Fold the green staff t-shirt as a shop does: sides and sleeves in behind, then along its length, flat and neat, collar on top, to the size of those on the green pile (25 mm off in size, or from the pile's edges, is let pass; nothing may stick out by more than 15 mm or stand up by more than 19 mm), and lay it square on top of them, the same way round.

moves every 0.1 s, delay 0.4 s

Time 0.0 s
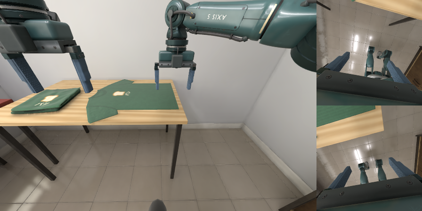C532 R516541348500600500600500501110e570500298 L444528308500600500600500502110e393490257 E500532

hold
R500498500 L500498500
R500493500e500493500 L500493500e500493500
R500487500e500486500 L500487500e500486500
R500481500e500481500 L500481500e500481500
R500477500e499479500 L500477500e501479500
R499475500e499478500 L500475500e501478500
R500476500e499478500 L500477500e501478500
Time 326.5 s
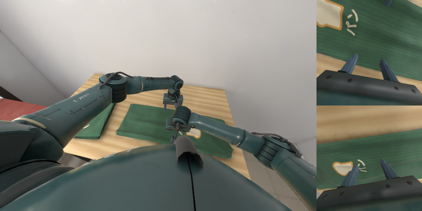C550 R527639321504598519401502513064e591587276 L525639353498600492401499513064e463561321 E512550

L503501499
R499500501 L501500500
hold
hold
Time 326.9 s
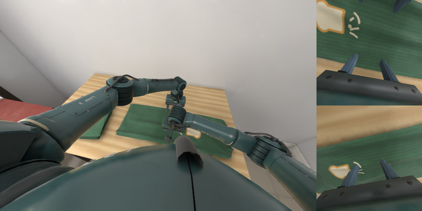C550 R522641322504598519402500521064e587588278 L529641352498599490402500520064e469562319 E512550

R500502500 L500502500
R500505500 L501505499
R500507500 L501507499
R501508501 L500508499
R501510501 L500510498
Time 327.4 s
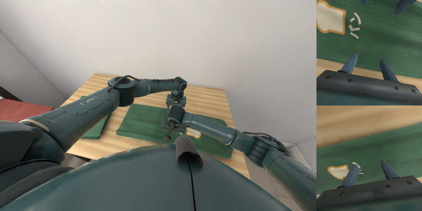C550 R522641322504598519402500521064e586589278 L530641352498599490402500521064e470563319 E512550

R501511501 L501511497
R500511501 L501511498
R501510500 L501511499
R501510500 L501510498
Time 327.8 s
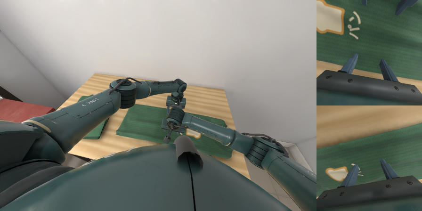C550 R522644323504598519402500521064e586589277 L530644351497599490402500521064e471564318 E512550

R501509501 L501508498
R500507501 L500507499
R500505501 L500506499
R500503500
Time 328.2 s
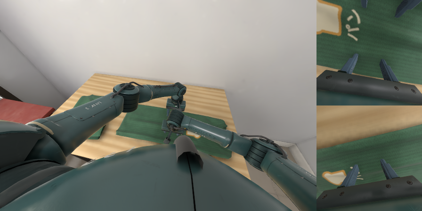C550 R522649323504598519402500521064e585591276 L530649350498599489402500521064e473567316 E512550

hold
hold
hold
R500501500 L500501500
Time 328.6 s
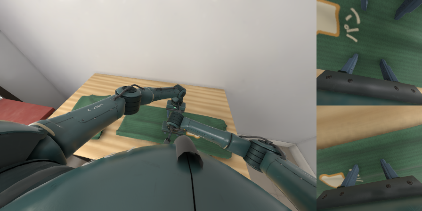C550 R522652323504598519402500521064e585592276 L531652350498599490402500521064e475569314 E512550

R500502500 L500502500
R500503500 L501504500
R500503500 L501504500
R499504500 L500504500
R499504500 L500504500
R500503500 L500503500
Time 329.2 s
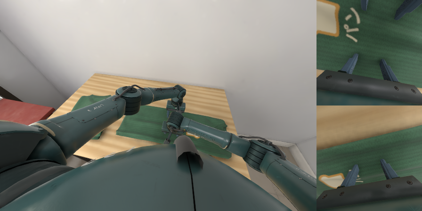C550 R522653323504598519402500521064e585592275 L531652350498599490402500521064e475569314 E512550

R500502501 L500503500
R500502501
R500501500
hold
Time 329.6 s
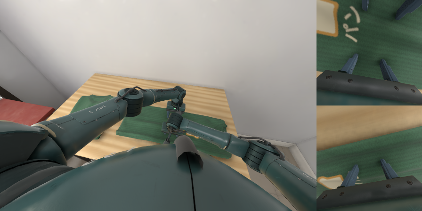C549 R522654323504598519402500521064e584592275 L531654350498599490402500521064e477570313 E512550

hold
R500501500
R500502500500500500495 L500502500500500500495
hold
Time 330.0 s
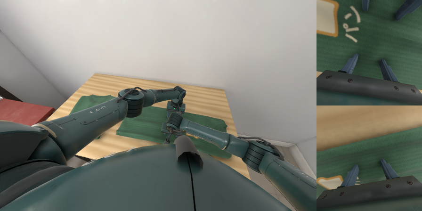C549 R522655323504598519402500521064e584592275 L531654350498599490402500521064e477570313 E512550

hold
hold
R500501501500500500496 L499502500500500501496
hold
hold
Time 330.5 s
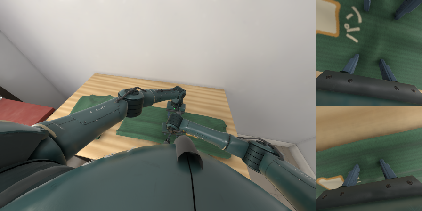C549 R522655323504598519402500521059e584592275 L531654350499599490402501521059e477570313 E512550

R500501500
R500501500500501500496 L499502500500500500496
hold
L498502500500500501500
R500501500500500500496 L499502500500500501496
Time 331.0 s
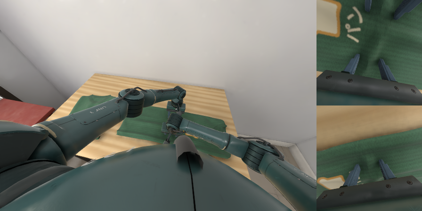C549 R522655323504598519402500521055e584592275 L531654350498599490402501521056e477570313 E512550

hold
hold
R500501501500499501496 L499502499500500501495
hold
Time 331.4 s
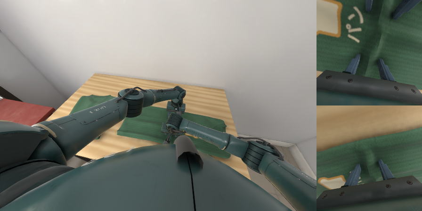C549 R522655323505598519402500522051e584593275 L531654350499599490402501521052e477570313 E512550

R500501500500500500500
L499502500500500500500
hold
hold
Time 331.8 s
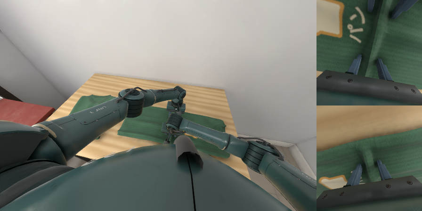C549 R522655323504598519402500521044e584592275 L531654350498599490402500521043e478570312 E512550

R500501500500500500496 L499502500500500501496
hold
hold
hold
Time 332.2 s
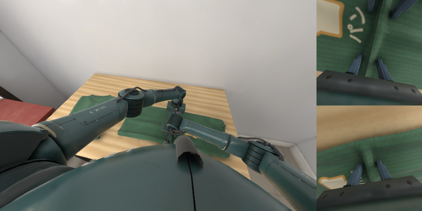C549 R522655323504598519402500521044e584593275 L531654350498599490402501521043e477570313 E512550

R501501501500500500495 L498502499500500500496
hold
L499502500
R500501500
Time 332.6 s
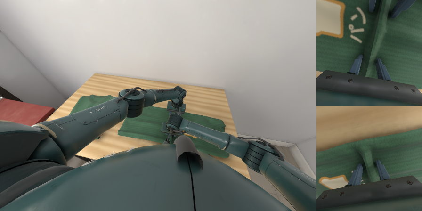C549 R522655323504598519402500521040e584593275 L531654350498599490402500522039e478570312 E512550

hold
R500501500500500500496 L499502500499500501496
hold
L499502499500500500500
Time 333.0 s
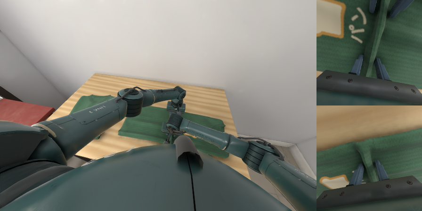C549 R522655323504598519402500521035e584592275 L531654350498600490402501522035e477570313 E512550

hold
R500502501499500500496 L499502500500500500496
hold
R501501500
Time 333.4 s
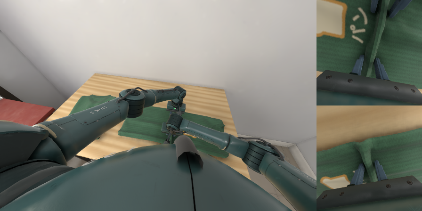C549 R522655323504598519402500521031e584593275 L531654350498599490402500522032e478570312 E512550

hold
R500501500500500500496 L499502499500500501495
hold
hold
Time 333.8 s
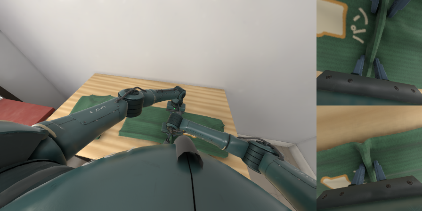C549 R522655323504598518402500521027e584592275 L531654350498599490402500522028e477570313 E512550

hold
R500502501500500500495 L500502499500500500496
hold
hold
hold
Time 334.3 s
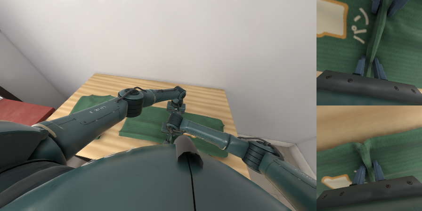C549 R522655323504598518402500521024e584592275 L531654350498600490402500522023e477570313 E512550

R500501500500500500496 L499502500499500500496
hold
R501502500
hold
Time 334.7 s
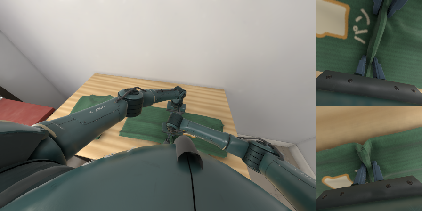C549 R522655324504598519402500521019e584592275 L531654350498600491402500522020e477570313 E512550

R500502500500500499495 L500502499500500500495
hold
hold
hold
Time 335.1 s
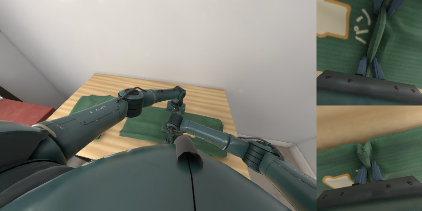C549 R522655324504598519402500521016e584592275 L531654350498599490402500522016e477570313 E512550

R501502500500500500494 L500502500500500500494
R500502500500500500494 L499502500500500500494
hold
hold
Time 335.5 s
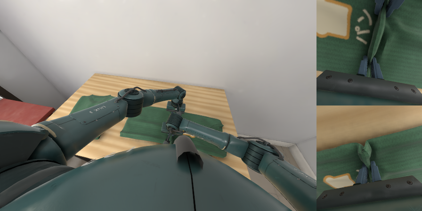C549 R522655324504598519402500521012e584592275 L531654350498599490402500522012e477570313 E512550

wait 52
R500498500 L500499500
R500494500 L500495499
R500491500 L500491500
R500489500 L500488500
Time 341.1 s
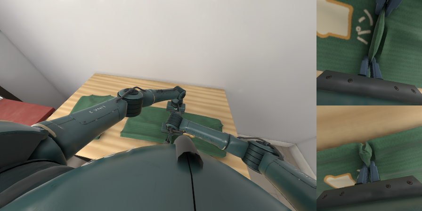C549 R522655324504598519402500521008e584592275 L531654350498600490402501522008e477570313 E512550

R500486500 L500486500
R501485500 L500485500e494489507
R500483500 L500483500e494488508
R500482501 L501481500e493490507
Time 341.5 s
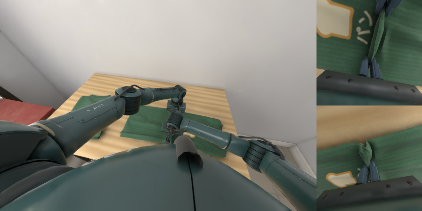C550 R522652323504598519402500521007e584592275 L531651350498600490402500522008e475569314 E512550

R500481500 L500480500499499500500e494490507
R500480500 L500479500
R500478500 L500478500
R500478500 L501478500
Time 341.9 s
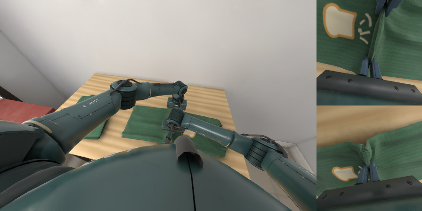C549 R522645323504598519402500521007e585590277 L531644350498600490402500522008e471565317 E512550

R500477500 L501477500
R501477500 L500477500
R500477500 L500476500
R500477500 L501477500
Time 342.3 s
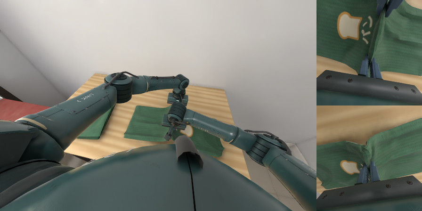C550 R522636323504598519402500521007e587587279 L531635350498599490402500521008e468560320 E512550

R500477500e503484511 L501477500
R500478500e505479513 L500478500
R500479500e503483510 L500478500
R500479500e502484509 L501478500
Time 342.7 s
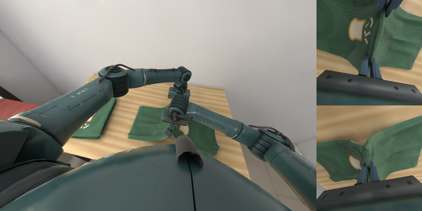C550 R522627323504598519402500521007e587584281 L531626350498599490402500521008e465555322 E512550

R500480500e504480510 L501480500
R500481500e505478510 L500482500
R500484500e504479509 L500483500
R500485500499500500500e502484507 L500484500
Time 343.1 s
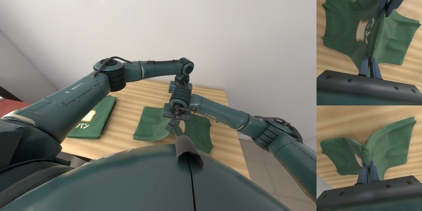C550 R522616323504598519402500521007e588577286 L531614350498599490402500521008e464550323 E512550

R501486500e501487505 L500486500e498490501
R500488500e501488504 L500488500e499490501
R500490500e502487504 L500489500
R500492499e502489503 L501492499
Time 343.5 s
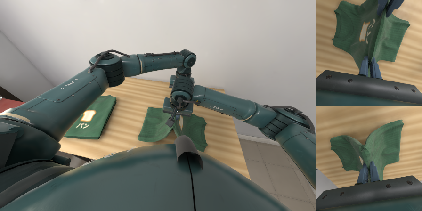C550 R522607323504598519402500521007e590568290 L531606350497599490402500521008e463546324 E512550

Re501493502 L501496500
hold
L500499500
L500499500500500499500
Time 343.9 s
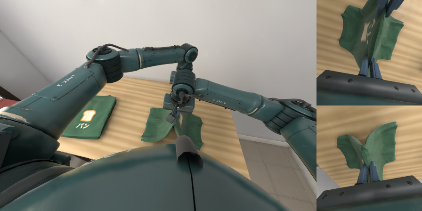C550 R522602323504598519402500521007e591562292 L531601350497599490402499521008e463542325 E512550

R500500500
hold
hold
hold
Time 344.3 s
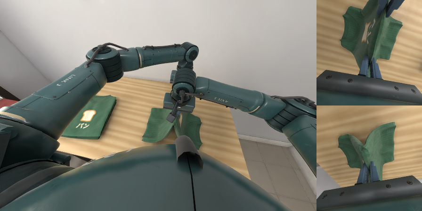C550 R522602323504598518402500521007e591560293 L531600349497599490402500521008e463542325 E512550

hold
hold
hold
hold
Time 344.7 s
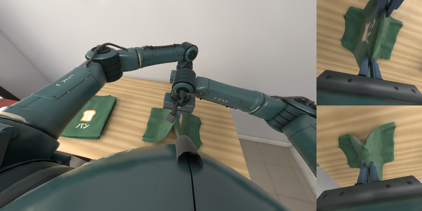C550 R522602323504598518402500521007e591560293 L531601350498599490402500521008e462542325 E512550

hold
hold
R500497500 L500497500
R500494500 L500494500
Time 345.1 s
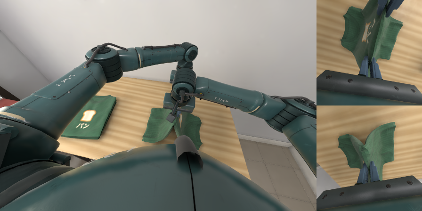C550 R522602323504598518402500521007e591560293 L531601350498599490402500521008e462542325 E512550

R500492500 L500492500
R500491500e501489503 L500491500
R500490500e503485503 L500490500
R500488500e501486503 L500488500
R500487500e500488503 L500487500
R500486500e501484503 L500486500
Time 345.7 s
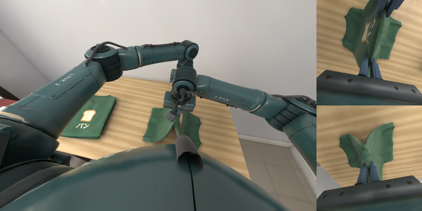C550 R522600323504598518402500521007e591559293 L531598350498599490402500521008e462541325 E512550

R500485500e502479503 L500484500
R500485500 L500484499
R501484500 L500483500
R500482500e499484502 L500482500
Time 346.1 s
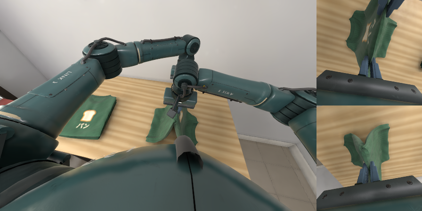C549 R522595323504598519402500521007e591553294 L531594350498599490402500521008e462538325 E512550

R500482500e499475502 L501483500
R500482500 L500482500
R501482500 L500481500
R500482500e499483500 L500482500e501495499
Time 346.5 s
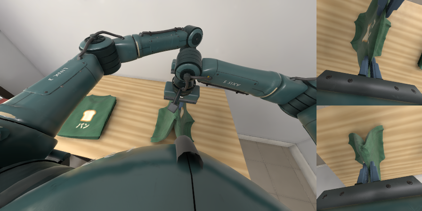C550 R522589323504598518402500521007e592547295 L531587349498599490402500521008e462535325 E512550

R500483500e499477499 L500482500e503489499
R500483500e499480499 L500483500499500500500
R500483500e497488500 L500483500
R500484500 L500483500
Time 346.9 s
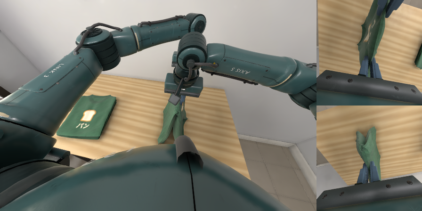C550 R522580323504598519402500521007e592538296 L531579350498599490402500521008e463531324 E512550

R500485500 L500484500
R500486500500500499500e498486499 L500485499
R500487500e499483498 L501487499
R500488500e500484497 L500488500
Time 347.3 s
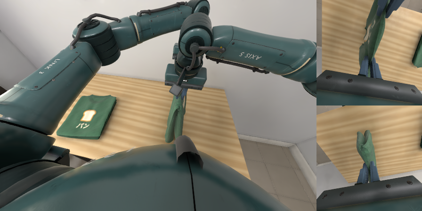C549 R522573323504598519402500521007e592531296 L531572350498599489402500521008e464527324 E512550

R500489500e500490498 L500489500
R500490500e499493499 L500490500
R500492500 L500492500
R500494500 L500494500
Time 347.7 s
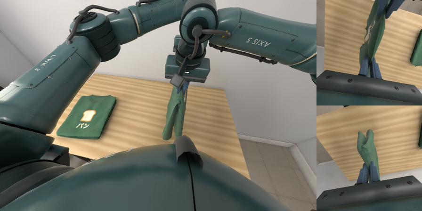C550 R522566323504598519402500521007e591525295 L531565350497599490402500521008e465524323 E512550

R500496500 L500496500
hold
hold
hold
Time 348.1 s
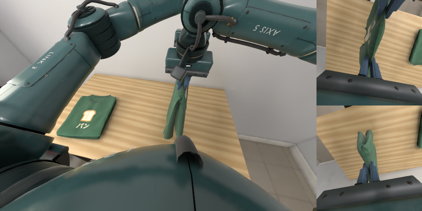C550 R522562323504598519402500521007e591522294 L531561350497599490402500521008e466521322 E512550

hold
hold
hold
hold
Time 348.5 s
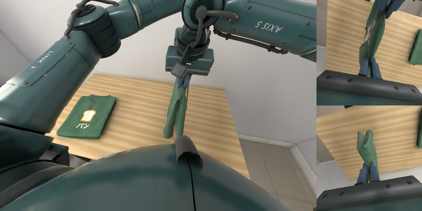C550 R522561323504598519402500521007e591521294 L531559350497599490402500521008e466521322 E512550

hold
hold
hold
R501500500500499500500 L499500500500499499500
R502499500500497500500 L498499501500497499500
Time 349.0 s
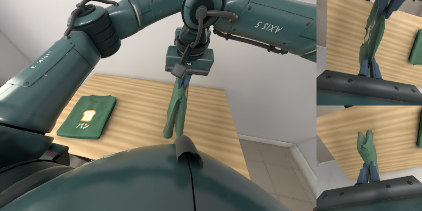C550 R522561323504598519402500521007e591521294 L531559350497599490402500521008e466521322 E512550

R502499500500496500500 L498499501500496500500
R502499500500496500500 L498499501500496500500
R502499500500496500500 L498498501500496500500
R502499500500496500500 L498498501500495500500
R503498500500495500500 L497498501500495500500
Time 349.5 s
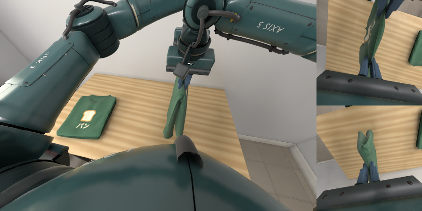C550 R523560323504598519402500518007e592521294 L530559350499599490402500518008e465521322 E512550

R503498500500494500500 L497499501500495500500
R503499501500494500500 L497499501500494501500
R504499501500494500500 L497498501500493501500
R504498501500493500500 L496498501500493500500
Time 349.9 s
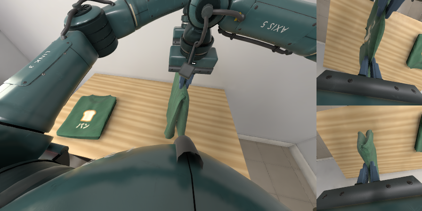C550 R524560323503598519401500512007e593522294 L530559350499599490401500511008e464521323 E512550

R503498501500492500500 L496498501500493500500
R504498501500492500500 L496498501500492500500
R505498502500493500500 L497498501500492500500
R505498502500492500500 L497498501500492500500
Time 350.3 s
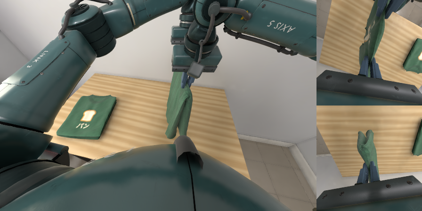C550 R525559324501598519400500502007e595522293 L528558351500599490400500502008e463521323 E512550

R504498502500492500500 L496498501500492500500
R504498502500492500500 L495498501500492500500
R505498503500491500500 L496498501500491500500e494496500
R505498503500491500500 L496498501500491500500e494496500
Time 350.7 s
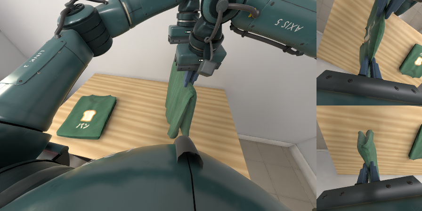C550 R527559324498598519400500491007e597523292 L527558351501599490400500490008e460521323 E512550

R505499503500491500500 L496499501500491500500e494498500
R505499504500491500500 L496499501499491500500
R505498504500491500500 L495498501499490500500
R505498504500490500500 L495498501500490500500
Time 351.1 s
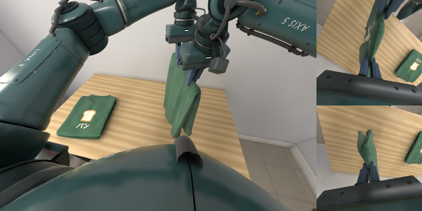C550 R529558325496598519402500479007e599524290 L525557352502599490402500479008e458520323 E512550

R504499504500490500500 L496499501500491500500
R504499504500491500500 L496499500500491500500
R505499505500491500500 L496499500500490500500
R505499506500490500500 L496499501500490500500
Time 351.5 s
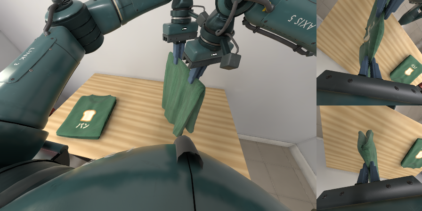C550 R531557327493598518407500464007e601525289 L523556352504599490407500464008e455519324 E512550

R504499506500491500500 L497499501500491500500
R504499505500491500500 L497499501500491500500
R505499506500491500500 L496498501500491500500
R505499507501491500500 L496498500500491500500
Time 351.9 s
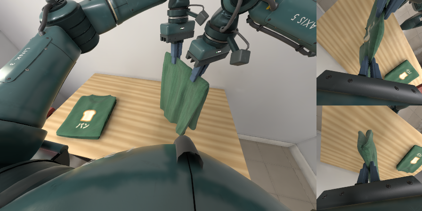C550 R534557329491598517413500451007e602526289 L521556352506599491413500451008e452519324 E512550

R504499507501490500500 L497499500500490500500
R504499506500491499500 L497500500500490500500
R504499506500491499500 L497499501500491500500
R503499507501491499500 L497499501501491500500e494496499
